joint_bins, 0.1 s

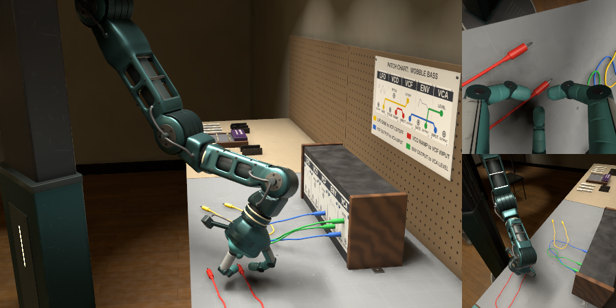R joints 72 29 51 -21 -107 -87, 198 -325 23, 21 44 -87, 97 2 24, 28, tips 0 -22 136, 19 11 137, -20 12 137. Torso joints 772. Base. Camera -482 -1096 576, 62 73 -27, 76 -65 -2

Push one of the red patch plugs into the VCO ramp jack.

127 128 125 129 131 130 49 128 128 128 128 128 128 128 128 128 128 128 128 128
